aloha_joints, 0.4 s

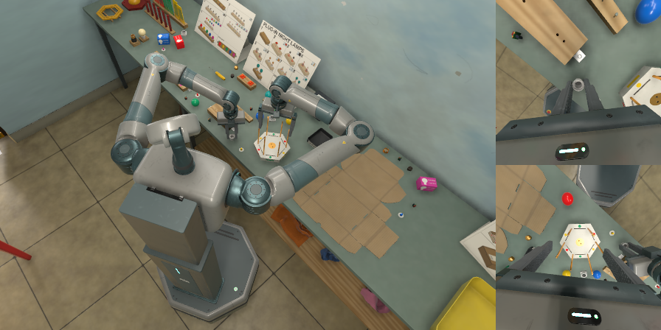R joints 96 44 -82 122 -80 98 -102, 499 -198 202, 0 0 -100, 0 100 0, 128. L joints 96 18 -111 110 89 -70 114, 517 23 30, 0 0 -100, 39 -92 0, 29. Torso joints 638. Base. Camera -393 -363 1364, 49 16 -85, 32 -95 1
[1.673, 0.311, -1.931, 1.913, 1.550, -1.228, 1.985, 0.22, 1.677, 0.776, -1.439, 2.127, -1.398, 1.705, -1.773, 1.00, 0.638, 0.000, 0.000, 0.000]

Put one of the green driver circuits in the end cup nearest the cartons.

[1.723, 0.317, -1.914, 1.929, 1.604, -1.243, 1.978, 0.00, 1.677, 0.776, -1.439, 2.128, -1.398, 1.705, -1.772, 1.00, 0.639, 0.000, 0.000, 0.000]
